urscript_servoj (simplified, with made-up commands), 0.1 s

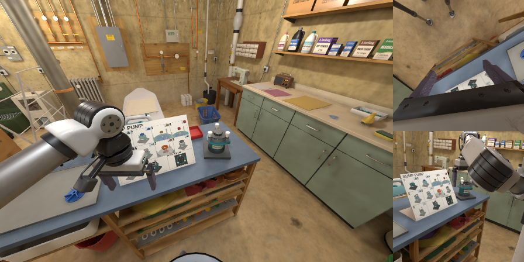R joints -107 105 60 131 59 102 149, 483 186 275, 0 0 -100, 0 100 0, 110. Torso joints 669. Base. Camera 258 0 628, 82 -1 -57, -1 -100 0
servoj([-1.8715, 1.8289, 1.0472, 2.2797, 1.0252, 1.7727, 2.6064])
rq_move(0)
set_torso([0.669])
set_base([0.000, 0.000, 0.0000])

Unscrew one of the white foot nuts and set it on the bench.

servoj([-1.8706, 1.8300, 1.0469, 2.2799, 1.0244, 1.7725, 2.6051])
set_base([0.002, -0.006, 0.0047])
